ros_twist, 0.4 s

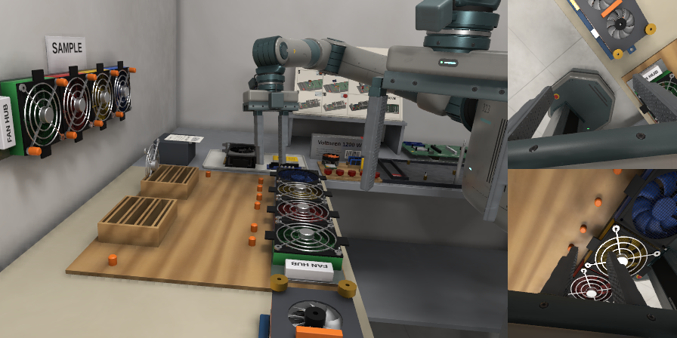R 558 -165 114, -9 23 -97, -92 -39 -1, 46. L 370 318 226, 0 0 -100, 87 -49 0, 128. Base. Camera 555 778 385, 5 -95 -30, -100 -7 6

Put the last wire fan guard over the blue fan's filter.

right_twist: {linear: {x: 0.148, y: -0.025, z: 0.020}, angular: {x: -0.56, y: -0.42, z: 0.69}}
right_gripper: {position: 0.046}
left_twist: {linear: {x: -0.001, y: 0.001, z: 0.000}, angular: {x: 0.00, y: 0.00, z: 0.00}}
left_gripper: {position: 0.128}
cmd_vel: {linear: {x: 0.000, y: 0.000}, angular: {z: 0.000}}
